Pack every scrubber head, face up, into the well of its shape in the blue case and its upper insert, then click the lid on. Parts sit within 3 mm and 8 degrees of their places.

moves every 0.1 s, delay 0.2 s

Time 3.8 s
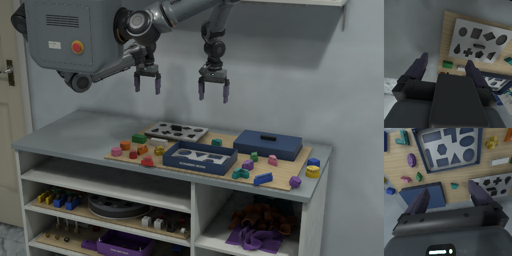C520 R522666791500600500408500538094e533546738 L448680866500600500592500462094e379650815

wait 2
R500501500e501498503 L500501500e499497499
Re502496505 Le499493498
Re503495507 Le499490497
Re503494508 Le499488496
Re503492509 Le499485495
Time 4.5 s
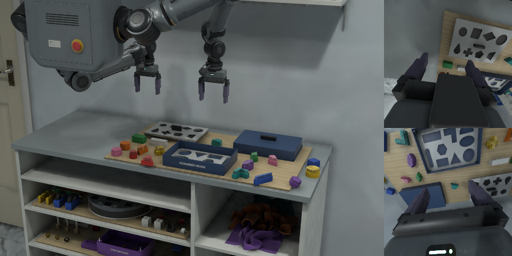C520 R522666792500600500408500538094e534545739 L448680866500600500592500462094e379649814

Re503492510 Le499484495
Re503492510 Le499483495
Re503492510 Le499483496
Re502492509 Le499484497
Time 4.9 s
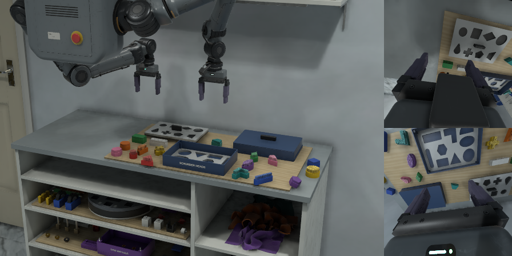C520 R522666791500600500408500538094e535542743 L448680866500600500592500462094e378642812

Re502493508 L500500500e500486497
R500499500e501494506 Le500488497
Re501496504 L500499500e500491498
R500499500 Le500495499
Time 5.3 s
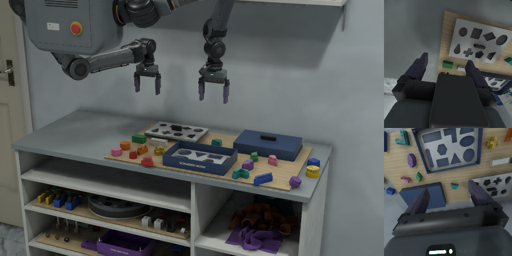C520 R522667791500600500408500538094e536538747 L448680866500600500592500462094e378635811

hold
hold
hold
R500497500e500496500 L500497500e500497500
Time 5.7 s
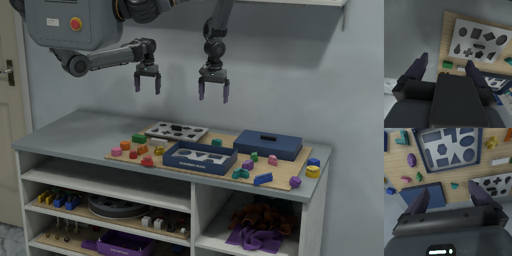C520 R522666791500600500408500538094e536537748 L448680866500600500592500462094e378633810

R500490500e500489501 L500490500e500490500
R500481501e500482500 L500481500e500483500
R500476500e500478498 L500476500e500480500
R500475500e500477497 L500475500e500479501
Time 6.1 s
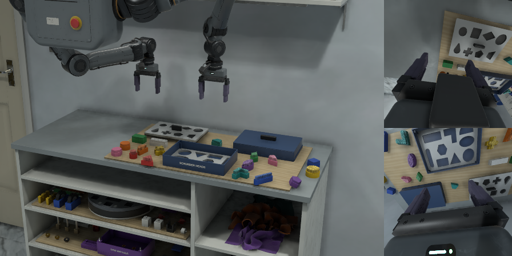C520 R522664791500600500408500538094e536535748 L448678866500600500592500462094e378631810

R500478500e500479499 L500478500e500479501
R500480500e500480501 L500480501e500480500
R500485500e500483503 L500485500e500480499
R500492500e501490504 L500492500e500486499
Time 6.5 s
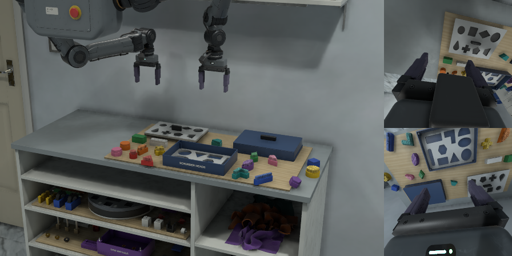C520 R522653792500600500408500538094e536523748 L448666866500600500592500462094e378619811

hold
hold
hold
hold
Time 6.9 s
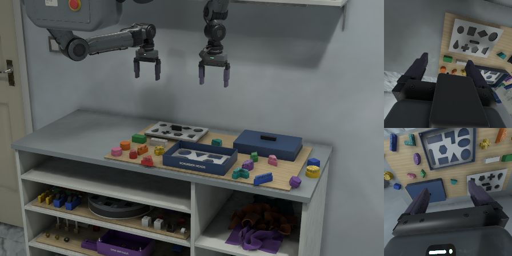C520 R522650791500600500408500538094e536520749 L448663866500600500592500462094e378616810

hold
R501500499
R505500496500501499500
R509499491500503498500
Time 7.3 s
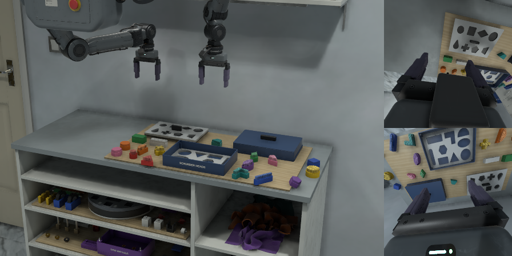C520 R522650791500600500408500538094e536520749 L448663866500600500592500462094e378616810

R513499485500504497500
R516500480499505496500
R518501475499506495500
R518502470499507495500
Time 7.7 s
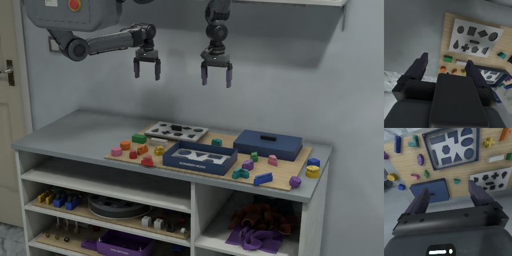C520 R526649786504600500409503542094e537520742 L448663867500600500592500462094e378616810

R516504466499508496500
R511506463498508496500
R505510461498508497500e500511468
R498513461498507498500e500519464 L500500500
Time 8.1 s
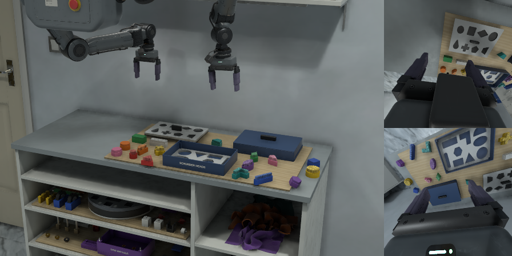C520 R534651773510599497415510552094e538522729 L448663866500600500592500462094e378616810

R489517463497506499500e500524466
R481519467497505500500e499528470
R472522472498503501500e498533473
R464523479498501503500e496536477
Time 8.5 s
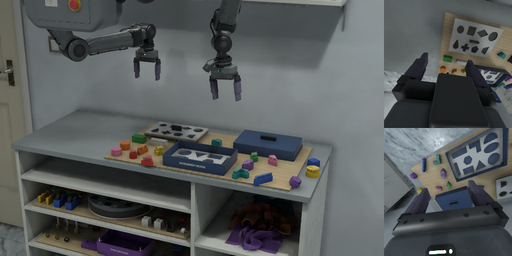C520 R532657756512599493421514560094e538532714 L448663866500600500592500462094e378616810

R458523486498498504500e497540483
R453521492499496504500
R451519498500494504500e495541495
R450517503500492505500e496540501
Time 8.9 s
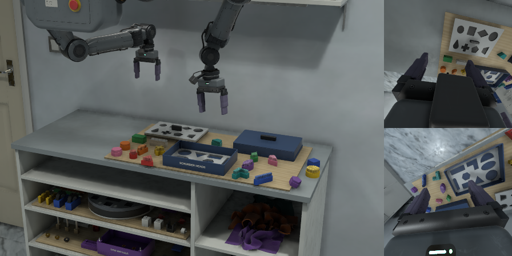C520 R515667748507599490420512559094e537549706 L448663866500600500592500462094e378616810

R450513510501490505500e496539508
R452510510501488504500e496537512
R457507511502487503500e496533515
R462503512503487502500e496528518
